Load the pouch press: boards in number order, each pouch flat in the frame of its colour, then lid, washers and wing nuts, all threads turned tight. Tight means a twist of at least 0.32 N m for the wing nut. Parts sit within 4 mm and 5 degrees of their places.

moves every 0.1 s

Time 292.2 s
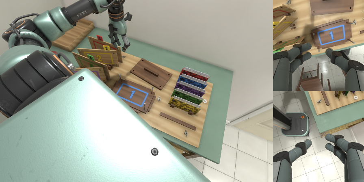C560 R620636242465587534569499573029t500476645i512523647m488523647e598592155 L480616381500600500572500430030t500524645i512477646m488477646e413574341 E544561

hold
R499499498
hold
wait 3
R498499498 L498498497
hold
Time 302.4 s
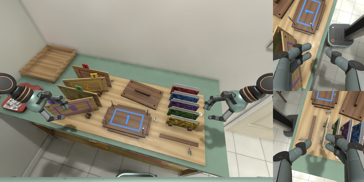C554 R583637321450587500500500600029t500476645i512523647m488523647e629591241 L417637322550586500500500400030t500524645i512477646m488477646e372591246 E500554

B502502519
hold
hold
hold
hold
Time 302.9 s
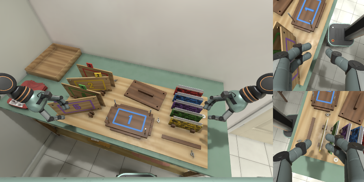C554 R582637322450587500500500600029t500476645i512523647m488523647e628591244 L417637322550587500500500400030t500524645i512477646m488477646e371591244 E500554

hold
hold
R500505509500502500500t500502500i500498500m500498500
R502512520500504500500t500504499i500497499m500497499
R502519533499506499500t500503500i500496500m500496500
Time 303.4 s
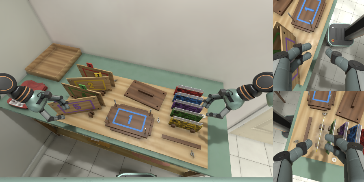C554 R583641327450587502504500600025t500479645i512521646m488521646e623598247 L417637322550587500500500400030t500524645i512477646m488477646e371591245 E500554

R502524542499507499500i500498500m500498500
R501527547499508499500t500504499i500496499m500496499
R501527546499508498500t500501500i500499500m500499500
R502527546499509498500t500504499i500497499m500497499
R503527546500509498500t500500501i500500501m500500501
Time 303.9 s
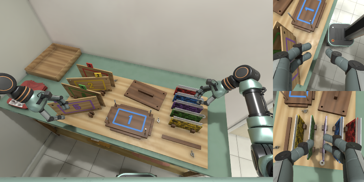C554 R584655352451587506519503598018t500482645i512517646m488517646e602612267 L417637322550587500500500400030t500524645i512477646m488477646e371591244 E500554

R503526544500508498500t500503499i500497499m500497499
R503524541500507498500t500498501i500501501m500501501
R503519533500506498500
R502513523501505499500
R502506511501503499500
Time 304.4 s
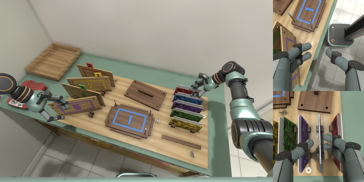C554 R585666369453588510529504596020t500481646i512518647m488518647e591607285 L417637322550587500500500400030t500524645i512477646m488477646e371591243 E500554

R502501503
hold
hold
R500499499
hold
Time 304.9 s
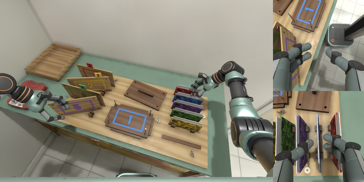C554 R585666370454588511529503596020t500481646i512518647m488518647e591606287 L417637322550587500500500400030t500524645i512477646m488477646e371591244 E500554

hold
R500499499
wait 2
R498508498t500502499i500498499m500498499
R497517497t500506498i500495498m500495498
R497522497500501500500t500502499i500498499m500498499
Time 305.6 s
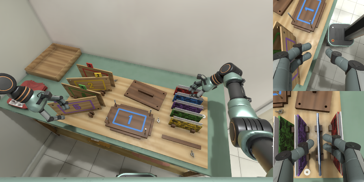C554 R584669369454588511529503596016t500483645i512516646m488516646e590607287 L417637322550587500500500400030t500524645i512477646m488477646e371591244 E500554

R500519498t500503499i500497499m500497499
R500511498t500505498i500496499m500496499
Rt500506498i500495499m500495499
hold
Rt500496502i500502501m500502501
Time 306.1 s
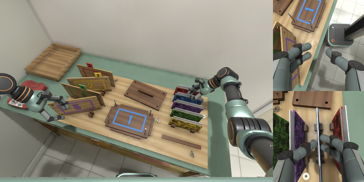C554 R584675369454588512530503595004t500489643i512511645m488511645e589607287 L417637322550587500500500400030t500524645i512477646m488477646e371591244 E500554

Rt500499502i500500501m500500501
Rt500499503i500499502m500499502
Rt500502501
Rt500503501i500496501m500496501
Rt500505500i500495500m500495500
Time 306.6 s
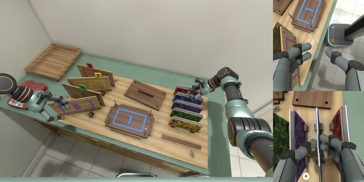C554 R584675369454588512530503595004t500489645i512510647m488510647e589607287 L417637322550587500500500400030t500524645i512477646m488477646e371591244 E500554

Rt500505500i500494500m500494500
Rt500501499i500499499m500498499
Rt500503498i500497498m500497498
Rt500507496i500495497m500495497
Rt500509496i500493497m500494497
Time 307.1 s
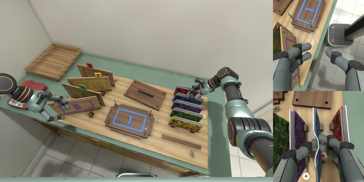C554 R584675369454588512530503595000t500491645i512507646m488507647e589607287 L417637322550587500500500400030t500524645i512477646m488477646e371591244 E500554

hold
hold
R501490499t500507497 L506500505501498500500t500498499i500501500m500501500
R501479499 L513500512503496500500t500493498i500504499m500504499
R501469499 L520501518504494500500t500498500i500501500m500501500
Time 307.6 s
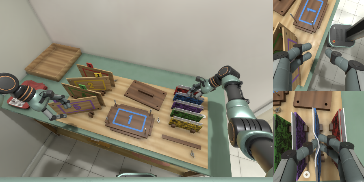C554 R584671369455588512530503595000t500492645i512507646m488507646e590607286 L419638325550586503502502400027t500522645i512478646m488478646e374595245 E500554

R500464498 L523502521505493500500t500493498i500505499m500505499
R500468499 L520501518504493500500t500503501i500499501m500499501
R500476499 L514500513503495500500
R500487499 L507500506
hold
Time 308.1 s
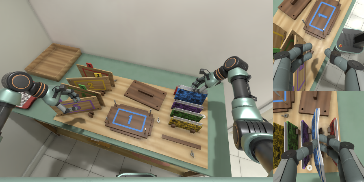C554 R584658369455588512530503595000t500492645i512507646m488507646e592607285 L428639333550586512512507401027t500522645i512479647m488479647e384607250 E500554

hold
hold
B500501500
B502507500
B506519500
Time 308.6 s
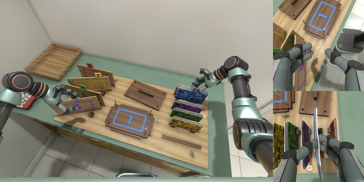C554 R584658369454588512530503595000t500492645i512507646m488507646e591607285 L427638333549586512512508401027t500523645i512478647m488478647e384607250 E500554

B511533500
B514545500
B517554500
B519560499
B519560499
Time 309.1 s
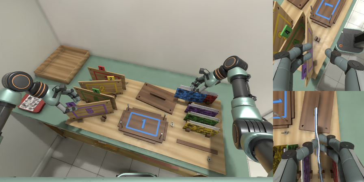C554 R584657369454588511530503595000t500492645i512507646m488507646e592607285 L427639333550586512512507401027t500523645i512478647m488478647e385607250 E500554

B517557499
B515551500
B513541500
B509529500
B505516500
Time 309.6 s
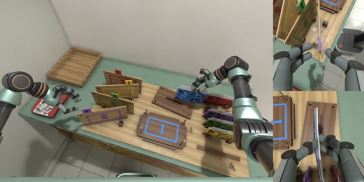C554 R585657369455588511530503595000t500492645i512507646m488507646e594607284 L429639333550586512512507401027t500523645i512478647m488478647e386607249 E500554

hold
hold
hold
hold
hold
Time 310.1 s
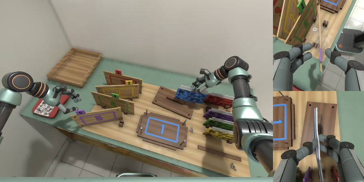C554 R583658369454588512530503595000t500492645i512507646m488507646e591607285 L427638333549586512512508401027t500523645i512478647m488478647e383607250 E500554

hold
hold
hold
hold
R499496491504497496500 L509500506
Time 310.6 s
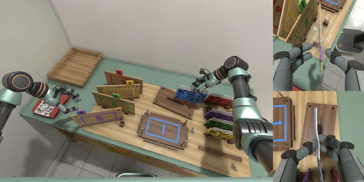C554 R584657369454588512530503595000t500492645i512507646m488507646e592607285 L428639333550586512512507401027t500523645i512478647m488478647e384607250 E500554

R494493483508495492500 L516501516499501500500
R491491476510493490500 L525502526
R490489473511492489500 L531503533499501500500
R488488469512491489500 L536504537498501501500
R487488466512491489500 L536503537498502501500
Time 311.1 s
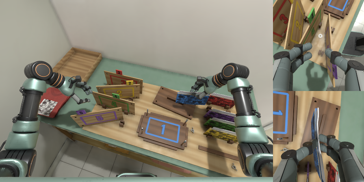C554 R580653358469592523516481597000t500492645i512507646m488507646e595616266 L441641348550586509510505401027t500523645i512478647m488478647e409618268 E500554

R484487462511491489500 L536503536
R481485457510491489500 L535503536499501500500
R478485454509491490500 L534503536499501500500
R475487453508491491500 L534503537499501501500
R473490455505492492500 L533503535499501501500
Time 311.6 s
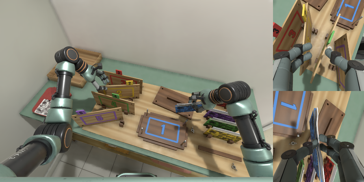C554 R570647336482592536496463593000t500492645i512507646m488507646e597621243 L459643367550586505507502400027t500523645i512478647m488478647e432614288 E500554

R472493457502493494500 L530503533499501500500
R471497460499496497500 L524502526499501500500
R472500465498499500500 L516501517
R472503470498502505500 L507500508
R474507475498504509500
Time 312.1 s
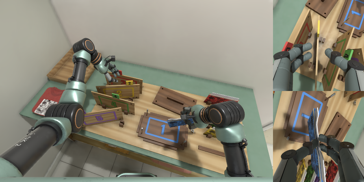C554 R555646317483592536490463592000t500492645i512507646m488507646e578627225 L471644379550587502505499400027t500523645i512478647m488478647e441604299 E500554

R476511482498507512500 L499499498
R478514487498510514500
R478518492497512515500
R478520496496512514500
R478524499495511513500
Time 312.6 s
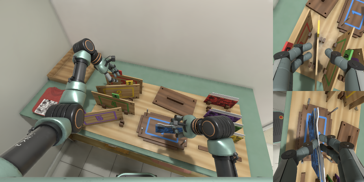C554 R543654311468588536515468593000t500492645i512507646m488507646e566627215 L471644380550587503506500400027t500523645i512478647m488478647e441604299 E500554

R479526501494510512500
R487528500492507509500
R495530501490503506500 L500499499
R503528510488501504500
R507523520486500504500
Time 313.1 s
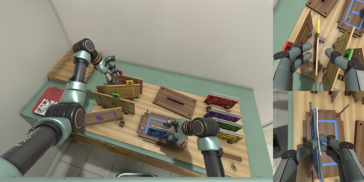C554 R537669313458587525529486595000t500492645i512507646m488507646e564628220 L471644380550587503506500400027t500523645i512478647m488478647e441604299 E500554

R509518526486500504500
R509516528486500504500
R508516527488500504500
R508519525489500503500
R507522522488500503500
